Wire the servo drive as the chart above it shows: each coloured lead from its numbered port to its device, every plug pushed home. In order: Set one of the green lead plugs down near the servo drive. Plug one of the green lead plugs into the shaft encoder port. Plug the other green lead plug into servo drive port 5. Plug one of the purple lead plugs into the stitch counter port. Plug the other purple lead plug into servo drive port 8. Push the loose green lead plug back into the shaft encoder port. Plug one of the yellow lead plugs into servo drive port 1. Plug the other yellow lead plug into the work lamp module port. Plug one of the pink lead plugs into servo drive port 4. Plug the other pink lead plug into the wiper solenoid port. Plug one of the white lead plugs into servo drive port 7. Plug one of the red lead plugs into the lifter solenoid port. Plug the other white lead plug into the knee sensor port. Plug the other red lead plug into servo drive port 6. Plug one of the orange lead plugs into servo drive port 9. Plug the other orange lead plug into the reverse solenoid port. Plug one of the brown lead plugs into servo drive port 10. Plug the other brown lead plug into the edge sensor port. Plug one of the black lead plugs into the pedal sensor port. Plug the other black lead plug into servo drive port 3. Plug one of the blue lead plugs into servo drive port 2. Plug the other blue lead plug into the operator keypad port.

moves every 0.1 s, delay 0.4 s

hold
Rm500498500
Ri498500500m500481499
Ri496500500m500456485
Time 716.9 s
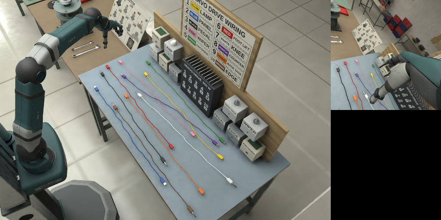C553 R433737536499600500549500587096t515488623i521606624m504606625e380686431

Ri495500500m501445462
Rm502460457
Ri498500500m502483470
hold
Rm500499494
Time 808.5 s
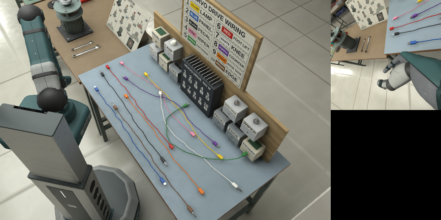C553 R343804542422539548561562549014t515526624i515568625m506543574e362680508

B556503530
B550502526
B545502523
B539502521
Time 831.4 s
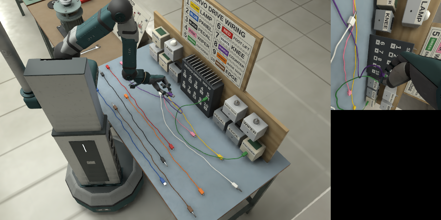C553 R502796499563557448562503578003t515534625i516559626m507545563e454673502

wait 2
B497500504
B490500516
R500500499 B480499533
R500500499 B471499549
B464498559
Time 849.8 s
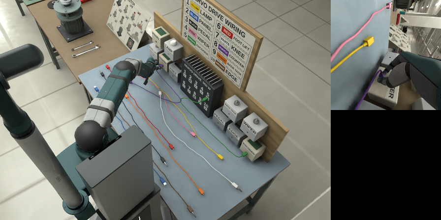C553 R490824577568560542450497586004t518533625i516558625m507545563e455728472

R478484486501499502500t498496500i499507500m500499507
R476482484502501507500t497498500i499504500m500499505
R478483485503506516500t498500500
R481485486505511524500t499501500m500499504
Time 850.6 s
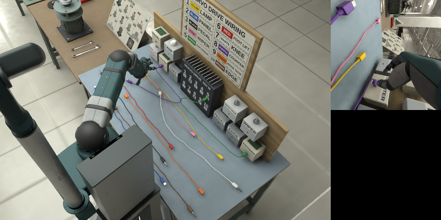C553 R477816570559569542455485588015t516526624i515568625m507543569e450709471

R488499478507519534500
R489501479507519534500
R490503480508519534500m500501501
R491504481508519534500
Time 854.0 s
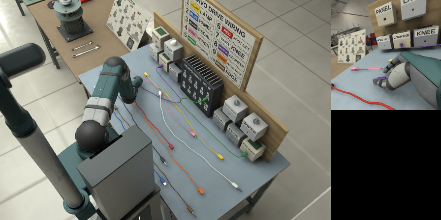C553 R448833556456557570581493558014t516526625i515568625m506543574e445725474

R495507505500499500500
R501505506
R505502508500501500500
R508500508
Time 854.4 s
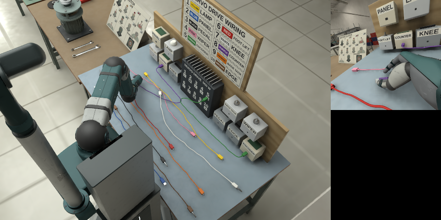C553 R445834559455557569580493559014t516526625i515568625m506543574e443726474

R508499506500501500500t499500500
R507494502500501500500
R507489496500501500500
R508486488499503502500
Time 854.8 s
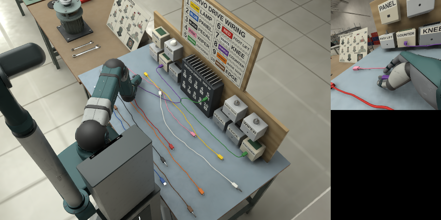C553 R446835561455556569581493559014t516526625i515568625m506543574e444729474

R509487482499504505500
R511490478498505507500
R512493475498506508500
R510494477498506508500
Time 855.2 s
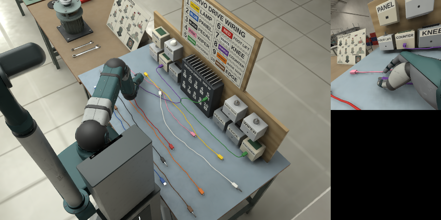C553 R450831560456556570582494557014t515526625i515568625m506543574e445724474

R508496481498505506500
R505497490499503503500
hold
R500500500
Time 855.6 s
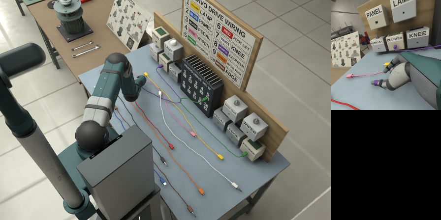C553 R454828551456554572587503550014t515526625i515568625m506543574e448716473

hold
hold
R498501511500498498500
R496503522501497496500
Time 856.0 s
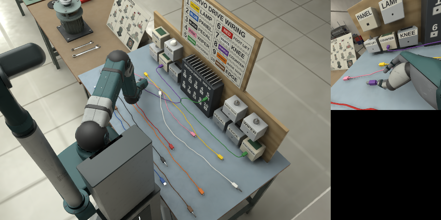C553 R456827547457553573588508547014t515526625i515568625m506543574e449714473

R494504528501496495500
R494505527501496495500
R497506520501497496500
R498507511
R499507505
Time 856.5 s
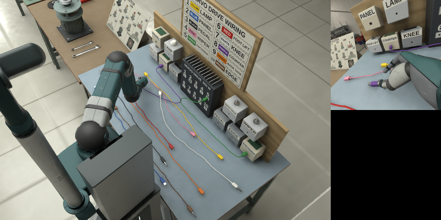C553 R454828555456554572586503550014t515526625i515568625m506543574e448718473

R500507503
R503505503
R505502503
R506502504
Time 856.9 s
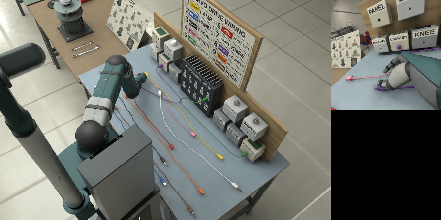C553 R453831561456555571585500553014t515526625i515568625m506543574e447724474

R506502504500501500500
R506501503
R506498501t497499500
R506492495500501500500
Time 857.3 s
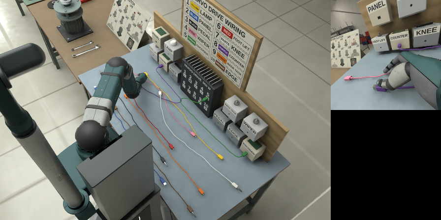C553 R454832563456555571585500553014t517526625i515568625m506543574e447725474

R505488489500502501500t500499500
R505489480499503503500t501500500
R504493473499504505500
R503495473499504505500
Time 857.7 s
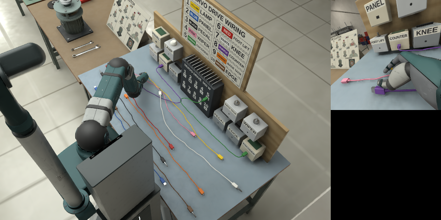C553 R457831563457555572586500551014t514526624i515568625m506543574e448724474

R502497478499503504500
R500498487
R499500495500501501500
hold
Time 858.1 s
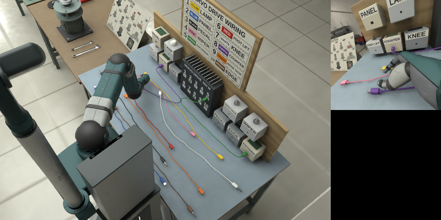C553 R459827553458553573588506547014t515526625i515568625m506543574e450717473

hold
hold
R496502510500498498500
R491504519500496496500
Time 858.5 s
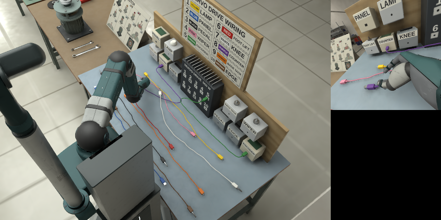C553 R459827549458553574589508545014t515526625i515568625m506543574e451715472

R488505524501495495500
R488505524501495495500
R492506516501496496500
R496507509
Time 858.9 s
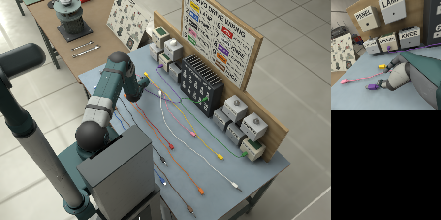C553 R457828553457554573588505548014t515526625i515568625m506543574e449717473

R498508504500499499500
R499508503
R501506502
R503504503
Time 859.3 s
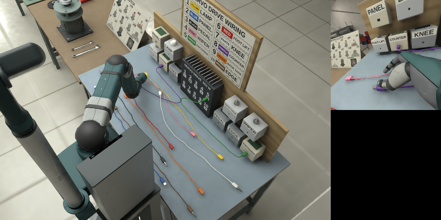C553 R453831561456555571585500553014t515526625i515568625m506543574e447723474

R506503505500501500500t496500500
R507503505t495500500
R506503504t494499500
R506502503500501500500t494498500
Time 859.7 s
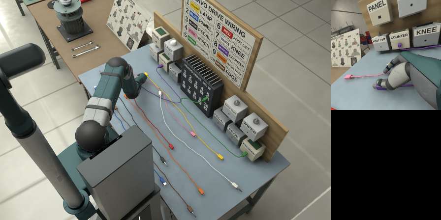C553 R453832562456555571585500553014t519526624i515568625m506543574e447725474

Rt494498500
hold
Rt496497500
Rt499498500
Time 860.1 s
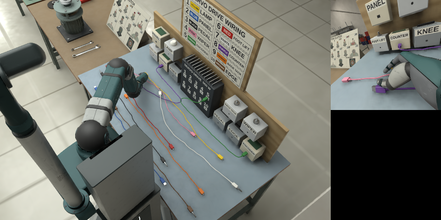C553 R456833564457555571585500552013t516528624i515568625m506543574e448727474

Rt500499500
Rt502500500
Rt503501500
hold
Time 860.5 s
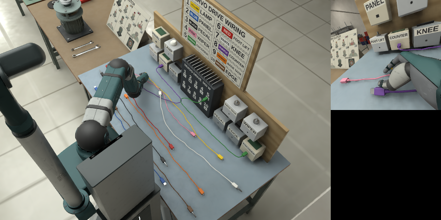C553 R456833564457555571586500552015t512525624i515568625m506543574e448727474

hold
hold
R496494498500499500500
R493489495
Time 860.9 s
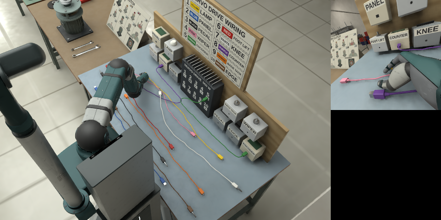C553 R456833564457555571586500552015t514526624i515568625m506543574e448727474

R490492492500499500500
R488498491500498500500
R491504493
R495507496
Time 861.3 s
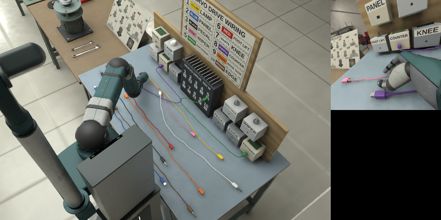C553 R454830563456555571585500553015t515526624i515568625m506543574e447724474

R496505497
R495503496500499500500
R494502495
R495501495
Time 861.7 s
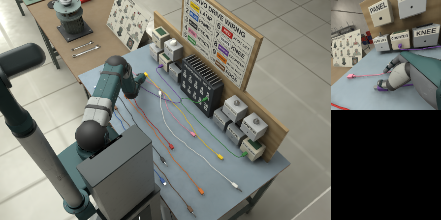C553 R451832560455555570584500554014t515526624i515568625m506543574e446724474

R496500495t497498500
R497498495
R501492494
R505488492500501501500
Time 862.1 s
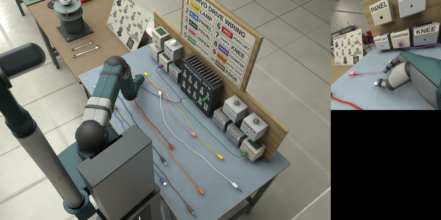C553 R449832558454555570584500555013t517527624i515568625m506543574e445723474

R509490485499503503500t501500500
R511493478499505505500
R510496476499505505500
R508497480499504504500
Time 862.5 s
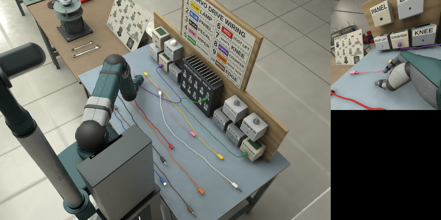C553 R449829556455555570584500554015t514526624i515568625m506543574e445720474

R504499488499503503500
hold
R500500500
hold
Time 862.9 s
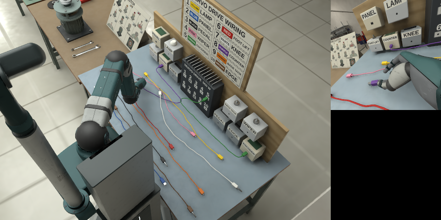C553 R454827546456553573588507548015t515526624i515568625m506543574e448714473

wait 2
R496502505498497496500
R493504511496494493500
R491506515495492490500
R490507517494491489500
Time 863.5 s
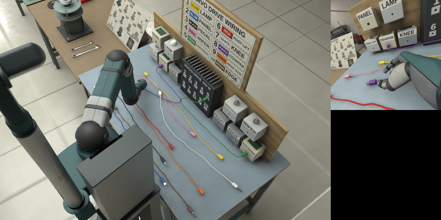C553 R454827545456553573588508547015t515526624i515568625m506543574e449714473

R490508517494491489500
R491508515495492490500
R494509510497494493500
R497508505498497496500
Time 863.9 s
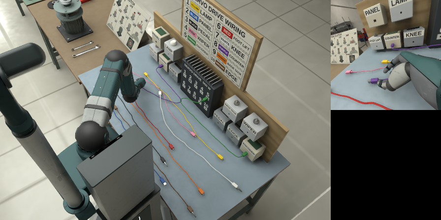C553 R451829550456562565584501555015t515526624i515568625m506543574e446715473

R499506502
R499504501
R500502500500500500500
R500501500
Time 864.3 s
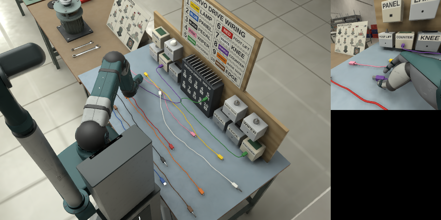C553 R448834555458571556577495564015t515526624i515568625m506543574e445718474

hold
Rt499501500
R500500500t499504500i500495500
hold
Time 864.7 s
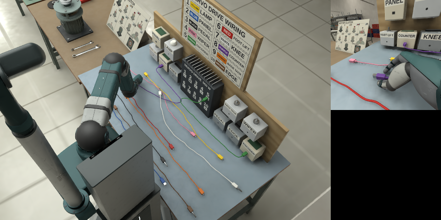C553 R448835556458572556577495564015t516526624i515568625m506543574e444719474

Rt499504500i500495500
Rt500504500i501495500
Ri501495500
Rt500504500i501495500
Rt499504500i500495500
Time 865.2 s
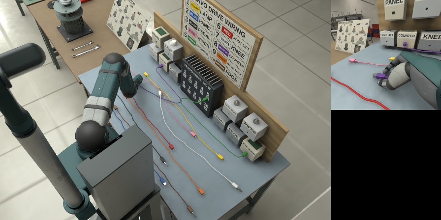C553 R448835556458572556577495564009t515529624i515563625m506544574e444719474

Rt500502500i500499500
Rt500505499i501494498m500500499
Rt501510496i502489495m500500497
Rt501515495i502485494
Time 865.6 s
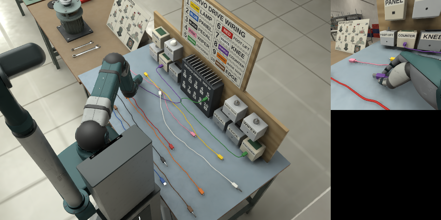C553 R448835556458572556577495564003t515533625i516558626m506544574e444719474

Rt501512496i502488496m500500497
Rt500507498i501494498m500500497
Rt500506498i501495498m500500497
Rm500500497
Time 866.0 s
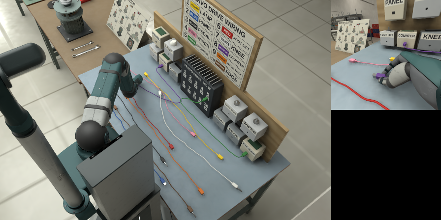C553 R448835556458572556577495564001t516534624i516556625m506544572e444719474

R500498500m500500497
R502488501m500500497
R505477502500501501500
R508468499499505506500m500500497
R509464495497509512500
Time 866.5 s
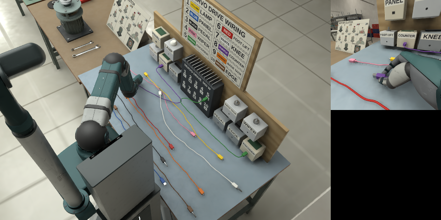C553 R448835556458572556577495564002t515533624i516557625m506544568e444719474

R508467488495516521500t501507498m500501498
R507474481493522528500t501508498i501492498
R510484476492526530500t501510497i501491497
R513492475492528530500t502511496i502489496m500500499
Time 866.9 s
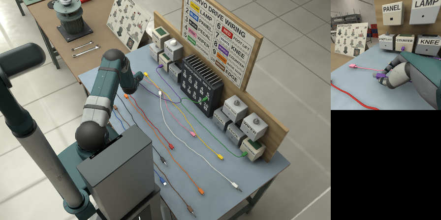C553 R450824555457570557580500560002t515533624i516557625m506544565e446707472

R514501479492530530500t501513496i502488495
R513507483492531528500t501514496i502486495
R512512487492532527500i502487495
R511514491492532525500t502514495
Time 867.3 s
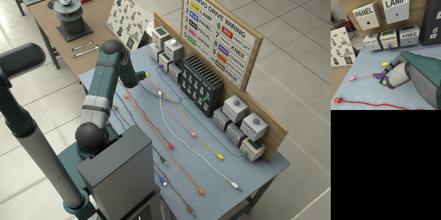C553 R454814547452557567587539529002t515534624i516557625m506545563e447693467

R509517494493528520500
R508518496494523516500
R506517497495518511500
R504515499496513508500
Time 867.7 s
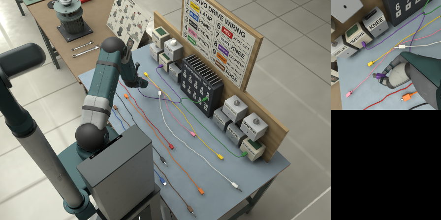C553 R460817541466547581566574486002t515534624i516557625m506545563e448692466

R502516499497511506500t501511497i502489496
R502517500497510506500t501507498i501493498
R502518500497509505500t501505499i501495499
R501517501498508504500
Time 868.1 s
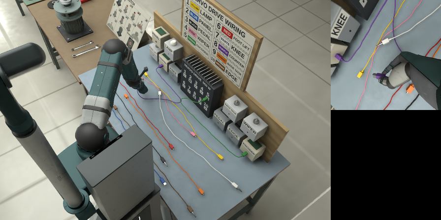C553 R463825540484548586538584460002t516534623i516557625m506545563e449697468

R500510500499505503500i501494498m500500501
R500503500
hold
hold
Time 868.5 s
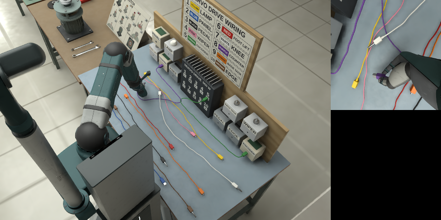C553 R464832540491550586527584453003t516533624i516557626m506545563e449703470

Rt500503499i500497499
Rt499500500i500500501
Rt500498500i500502500
Rt500496500i500504499
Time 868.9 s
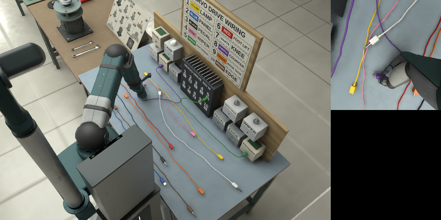C553 R464834540493551586524585452003t516533624i516557625m506545563e449704470

Rt500492500i499509499m500500502
Ri499511500m500498504
Rt500498500i499513501m500497505
Ri498513501m500499506
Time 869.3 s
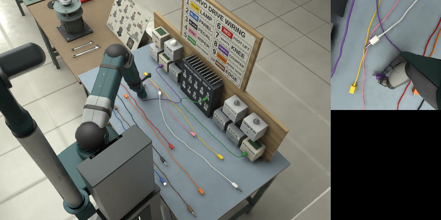C553 R464834540493551586524585452006t515531624i516558625m506545564e449704470

R501502498i498514501m500500505
R501502496i498515502m500501504
R501502494i498515502
R502502493499501500500i498515502m500500502
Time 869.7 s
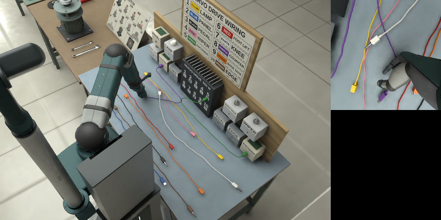C553 R464833540493550586524585453011t515526624i516561623m506543570e449704470

R502502491i498514502m500500502
R501501490i498514502
R500496490
R498488492500500500500
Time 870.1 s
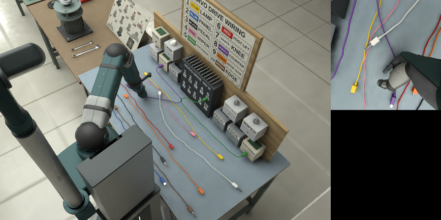C553 R465832539493551586524584452013t515526624i515565624m506543573e450702470

R495483494502496498500
R493483495504489494500i500497500
R493489495505484491500i501491499
R494495496506482489500i501490499
